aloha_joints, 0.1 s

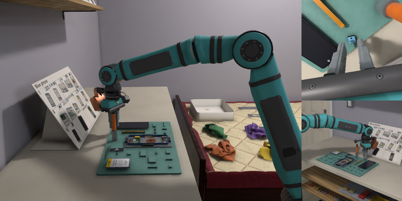R joints 17 18 90 0 72 8, 790 -228 847, 0 0 -100, 42 91 0, 22. Base. Camera 538 821 1274, 8 -95 -29, -100 -8 -1
[0.302, 0.306, 1.564, -0.004, 1.265, 0.135, 0.20, 0.000, 0.000, 0.000]

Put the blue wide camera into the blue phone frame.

[0.302, 0.309, 1.574, -0.003, 1.252, 0.137, 0.20, 0.000, 0.000, 0.000]
